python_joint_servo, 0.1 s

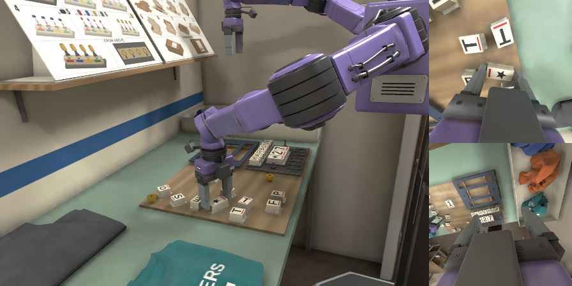R joints 126 28 59 66 -19 -114 67, 597 -215 399, 0 0 -100, 0 -100 0, 94. L joints 65 68 89 107 -83 -83 -141, 443 320 40, 0 0 -100, 45 89 0, 64. Torso joints 793. Base. Camera 118 952 452, 43 -84 -33, -90 -44 -5
right.servo_j([2.202, 0.489, 1.030, 1.148, -0.336, -1.984, 1.175])
right.gripper.move(0.094)
left.servo_j([1.130, 1.194, 1.561, 1.868, -1.445, -1.451, -2.467])
left.gripper.move(0.064)
torso.move(0.793)
base.move(0.000, 0.000, 0.000)

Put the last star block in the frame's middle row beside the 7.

left.servo_j([1.122, 1.188, 1.554, 1.860, -1.460, -1.432, -2.472])
